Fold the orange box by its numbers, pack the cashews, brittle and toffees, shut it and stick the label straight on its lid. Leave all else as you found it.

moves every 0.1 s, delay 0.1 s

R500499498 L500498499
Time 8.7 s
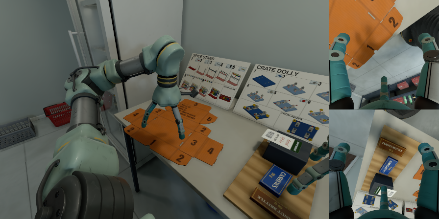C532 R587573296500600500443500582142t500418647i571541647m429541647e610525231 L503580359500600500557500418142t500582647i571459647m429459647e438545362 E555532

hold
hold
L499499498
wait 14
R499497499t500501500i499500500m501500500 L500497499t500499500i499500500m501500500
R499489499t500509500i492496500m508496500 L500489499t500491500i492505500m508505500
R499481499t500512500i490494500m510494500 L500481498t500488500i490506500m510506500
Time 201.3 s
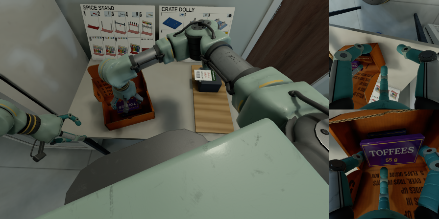C561 R460642349496597525406487532076t500452647i566541644m489506646e530569349 L415636303529594518421534449060t500538647i533481647m467481647e362572232 E477560

R499510506
R497522512500501500500
R497532512
R499534509
R501529503
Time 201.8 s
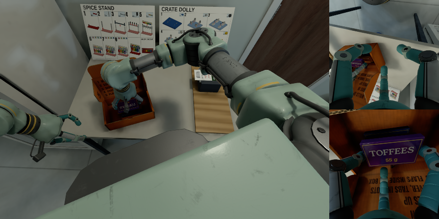C561 R459650352496597525406487533076t500452647i566541644m489506646e529574347 L415636303529594518421534449060t500538647i533481647m467481647e362572232 E477560

R502521500
R501511499
hold
R501500499
hold
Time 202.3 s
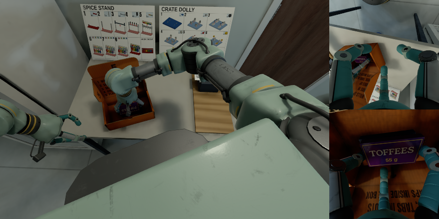C561 R459658353496597525406487533076t500452647i566541644m489506646e529580345 L415636303529594518421534449060t500538647i533481647m467481647e362572232 E477560

hold
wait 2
R503498500
R503499501
hold
hold
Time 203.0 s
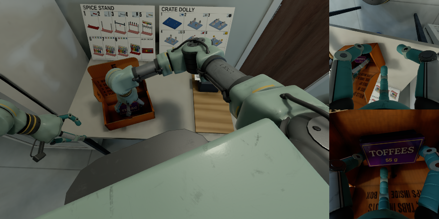C561 R460658353496597525406487533076t500452647i566541644m489506646e529580345 L415636303529594518421534449060t500538647i533481647m467481647e362572232 E477560

hold
R501498499t500491499i501500500
Rt500491500i500500501
Rt500491499i499500501
Rt500491499i500500501
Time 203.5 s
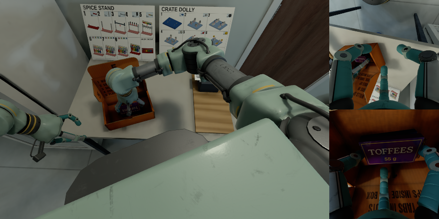C561 R460658353496597525407487533081t500445647i567541645m489506646e529580345 L415636303529594518421534449060t500538647i533481647m467481647e362572232 E477560

Ri499498501
Rt500496500i500498501
Rt500498500i500498501
Ri499497501
Rt500498500i499497501
Ri499496501
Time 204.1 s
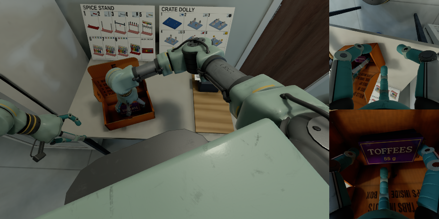C561 R459658353496597525407487533086t500436646i567540646m489506646e529580345 L415636303529594518421534449060t500538647i533481647m467481647e362572232 E477560

Ri499497501
Rt500499500i499497501
Ri498498501
Ri498499501
R501494499t500496501i502503501
R500485499
R500471496i504504499
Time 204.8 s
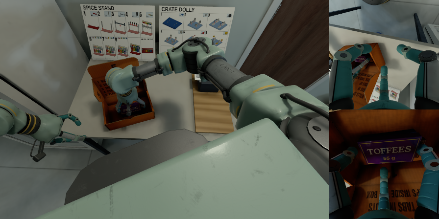C561 R459657353496597525407487533090t500432647i568540647m489506646e529580346 L415636303529594518421534449060t500538647i533481647m467481647e362572232 E477560

R501457491i505503498
R506452483496498500500i504501498
R512455473490495499500
R514467473488495498500
R510481482491496498500
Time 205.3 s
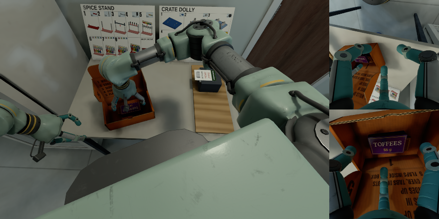C561 R461640347495598519405489531095t500430647i573542645m489506646e531569349 L415636303529594518421534449060t500538647i533481647m467481647e362572232 E477560

R506492492
hold
hold
hold
R501479499498498500500t500517499i490494501m487508500 L501501513511506503500
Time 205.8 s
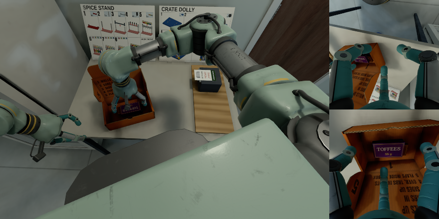C561 R463638343496599513405493529095t500430647i573542645m490506646e533566350 L415636303529594518421534449060t500538647i533481647m467481647e362572232 E477560

R502458500496496499500t500521499i487492501 L500502527522511505500
R502441501495492499500t500518499i488493500 L499504537530516507500
R503438501495488498500t500511500i489494500 L499504540532517507500
R504441502496484497500t500512500i489494500e504465502 L498505541533517508500
R504444504497480497500t500512500i489493500e502469500 L498505542534517508500
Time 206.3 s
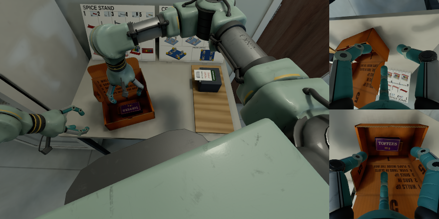C561 R463619344497600507402496519076t500454646i556532646m477513646e534554351 L415638316528586543411540477060t500538647i533481647m467481647e363578230 E477560

R505450506499476497500t500512500i489494500e504476500 L498505542534517508500
R505457510500472498500t500512500i489494500 L499506540532516507500
R505462521501467498500t500507500i489494500 L507507532523511505500
R503467533502462498500t500505500i489494500 L517509523
R501474540503458497500t500503500i490494500 L523510514
